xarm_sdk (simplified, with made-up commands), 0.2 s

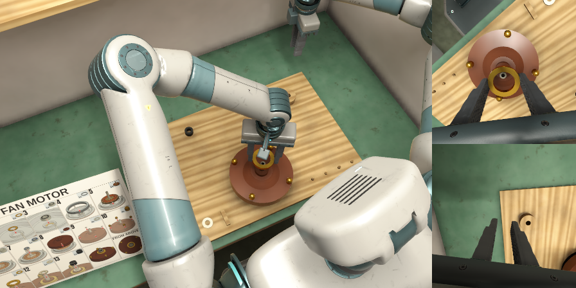R 679 -330 178, 0 0 -100, -98 22 0, 27. L 391 -68 157, 1 0 -100, 50 86 0, 60. Base. Camera 21 214 1128, 42 -16 -89, -41 -91 -3
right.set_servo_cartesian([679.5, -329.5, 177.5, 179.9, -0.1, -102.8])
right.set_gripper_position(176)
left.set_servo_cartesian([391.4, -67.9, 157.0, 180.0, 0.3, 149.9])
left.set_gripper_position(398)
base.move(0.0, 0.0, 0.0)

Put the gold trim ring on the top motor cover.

right.set_servo_cartesian([679.8, -329.7, 177.1, 179.9, -0.1, -102.8])
left.set_servo_cartesian([384.9, -66.3, 153.5, 180.1, 0.1, 149.9])
left.set_gripper_position(333)
